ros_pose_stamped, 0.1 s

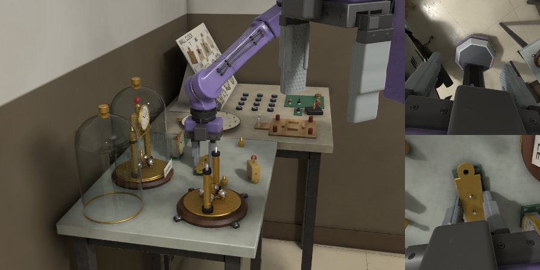R 342 -545 20, 0 0 -100, 78 -63 0, 33. L 531 125 414, 0 0 -100, 0 -100 0, 94. Base. Camera 836 473 551, -40 -84 -37, -90 44 -2
right_pose: {position: {x: 0.3422, y: -0.5447, z: 0.0200}, orientation: {x: 0.902, y: 0.432, z: 0.001, w: 0.001}}
right_gripper: {position: 0.0332}
left_pose: {position: {x: 0.5309, y: 0.1252, z: 0.4143}, orientation: {x: -1.000, y: 0.000, z: 0.000, w: 0.000}}
left_gripper: {position: 0.0940}
base: {forward: 0.0000, left: 0.0000, turn_left: 0.000}

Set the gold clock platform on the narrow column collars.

right_pose: {position: {x: 0.3423, y: -0.5449, z: 0.0248}, orientation: {x: 0.902, y: 0.432, z: 0.001, w: 0.001}}
right_gripper: {position: 0.0231}
left_pose: {position: {x: 0.5311, y: 0.1253, z: 0.4141}, orientation: {x: -1.000, y: 0.000, z: 0.000, w: 0.000}}
base: {forward: 0.0001, left: 0.0000, turn_left: 0.000}
